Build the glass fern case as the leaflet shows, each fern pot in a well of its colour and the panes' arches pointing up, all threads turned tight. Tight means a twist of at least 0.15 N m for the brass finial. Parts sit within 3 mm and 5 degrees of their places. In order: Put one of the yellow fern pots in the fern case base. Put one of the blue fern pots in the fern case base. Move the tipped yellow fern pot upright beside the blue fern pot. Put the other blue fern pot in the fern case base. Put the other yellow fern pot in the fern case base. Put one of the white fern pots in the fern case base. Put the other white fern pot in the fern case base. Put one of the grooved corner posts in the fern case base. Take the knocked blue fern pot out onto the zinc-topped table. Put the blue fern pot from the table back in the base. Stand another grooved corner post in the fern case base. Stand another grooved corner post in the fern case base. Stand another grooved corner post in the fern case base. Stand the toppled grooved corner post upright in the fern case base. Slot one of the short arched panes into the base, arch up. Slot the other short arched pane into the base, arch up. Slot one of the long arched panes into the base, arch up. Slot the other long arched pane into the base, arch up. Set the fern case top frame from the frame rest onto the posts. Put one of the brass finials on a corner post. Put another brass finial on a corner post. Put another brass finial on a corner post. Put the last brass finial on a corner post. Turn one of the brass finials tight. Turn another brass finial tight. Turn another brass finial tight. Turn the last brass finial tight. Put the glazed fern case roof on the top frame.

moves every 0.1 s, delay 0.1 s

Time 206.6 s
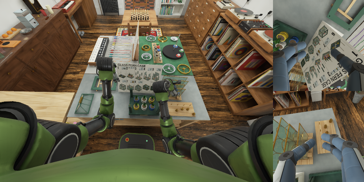C559 R577652339571570493491499400014t500484645i512515647m488515646e551655251 L457640365513598512462494592055t500536645i512464647m488464646e448649283

R549519536503501517500
R545517533502501516500
R537513527502501513500
R529510521502501510500
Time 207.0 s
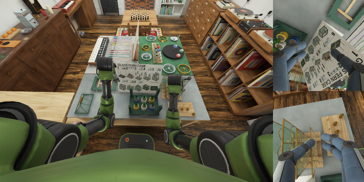C559 R592659351556583494489499401014t500484645i512515647m488515646e554654260 L457640364513598512462494592055t500536645i512464647m488464646e448649283

R517506512501500506500
R508502505501500503500
hold
hold
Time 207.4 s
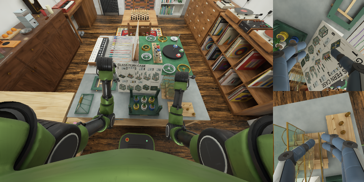C559 R598661356549587494489499401014t500484645i512515647m488515646e557653265 L457640364513598512462494592055t500536645i512464647m488464646e448649283

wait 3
R499500499
hold
hold
R499499499 B500504500
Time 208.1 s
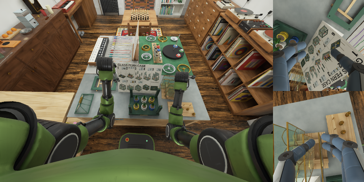C559 R598661356549587494489500401014t500484645i512515647m488515646e557653265 L457640364513598512462494592055t500536645i512464647m488464646e448649283

B500516500
B499529499
B499534498
B500527499
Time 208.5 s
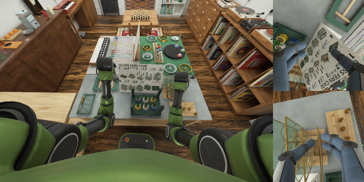C559 R596662356549587494489500401014t500484645i512515647m488515646e556653265 L455639364512599512462493592055t500536645i512464647m488464646e447649283

hold
hold
hold
hold
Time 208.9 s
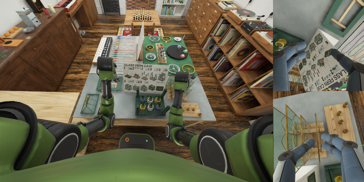C559 R599661356550587494489500401014t500484645i512515647m488515646e559653265 L458640364513598512462494592055t500536645i512464647m488464646e450649283

hold
hold
hold
hold
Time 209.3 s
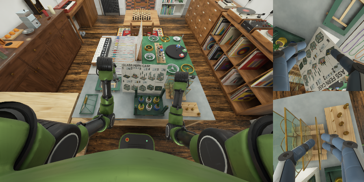C559 R597661356549587494489500401014t500484645i512515647m488515646e557653265 L457639364513598512462494592055t500536645i512464647m488464646e448649283

hold
hold
hold
hold
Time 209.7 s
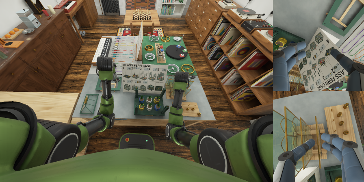C559 R598661356549587494489500401014t500484645i512515647m488515646e557653265 L457640364513598512462494592055t500536645i512464647m488464646e448649283

R500506500
R501513500
R502521500500499500500
R502524500
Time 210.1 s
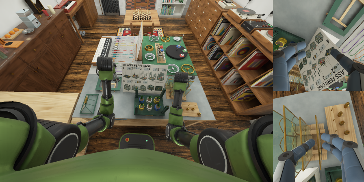C559 R598663356549587494489500401014t500484645i512515647m488515646e557653265 L457640364513598512462494592055t500536645i512464647m488464646e448649283

R501523500
R501519499
R500512499
hold
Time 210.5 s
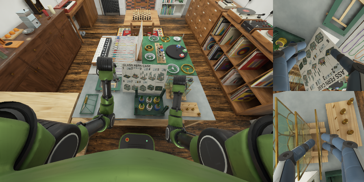C559 R598671356549587495490500401014t500484645i512515647m488515646e556654262 L457639364513598512462494592055t500536645i512464647m488464646e448649283

hold
hold
Rt500503500i500496500m500497500
Rt500504500i500495500m500496500
Rt500504500i500495500
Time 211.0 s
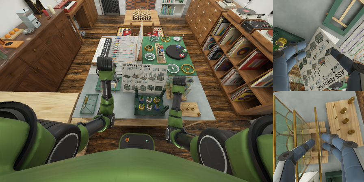C559 R599672356549587495490500401013t500484645i512514647m488515646e556654261 L457640364513598512462494592055t500536645i512464647m488464646e448649283

Rt500504500i500495500m500496500
Rt500504500i500495500m500496500
Rt500504500i500495500m500496500
Rt500504500m500496500
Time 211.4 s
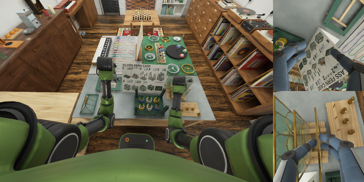C559 R599672356549587495490500401004t500489645i512509647m488511646e556654261 L457640364513598512462494592055t500536645i512464647m488464646e448649283

Rt500499500i500500499m500496500
Rt500501500i500498499m500499500
Rt500509496i500492497m500495498
Rt500518491i500486494m500489494
Rt500522487i500482491m500484492
Rt500521488i500482491
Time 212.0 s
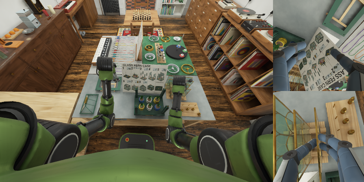C559 R599672356549587495490500401000t500491645i512507647m488507647e556654261 L457640364513598512462494592055t500536645i512464647m488464646e448649283

Rt500520489
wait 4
R500495499e500496501 L500496499e500496501
R500489499e500490500 L500490499e500490501
R500480499e500482500 L500481499e500482501
R499473499e500476501 L499474499e500475502
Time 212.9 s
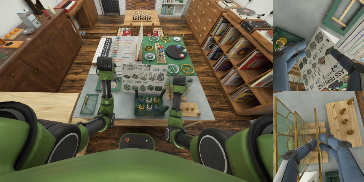C559 R599672356549587495490500401000t500492644i512506647m488507646e556654261 L457639364513598512462494592055t500536645i512464647m488464646e448649283

R499466498e500473503 L499467498e500471505
R499467499e500472503 L499468498e500471504
R499468499e500472503 L500468499e501471504
R500471499e500472502 L500471499e500472502
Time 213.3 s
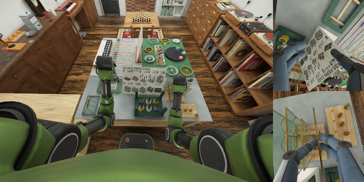C559 R599671356549587495490500401000t500492644i512506647m488507646e556654262 L457638364513598512462494592055t500536645i512464647m488464646e448648284

R500471499e500472501 L500472499e500472501
R500472499e500472501 L499473498e500473500
R499471499e500473501 L499472498e500473501
R499473499e500473501 L499473499e500473501
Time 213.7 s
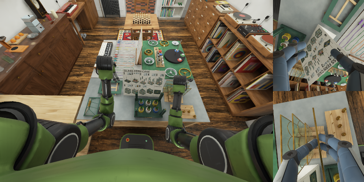C559 R599671356549587495490500401000t500492644i512506647m488507646e556655262 L457638364513598512462494592055t500536645i512464647m488464646e448649284

R499472499e500473501 L500473499e500473501
R500473499e500473501 L500474499e500473500
R500473498e500473500 L500474499e500473500
R500477498t500519490m500484492e500473499 L500477499e499474497
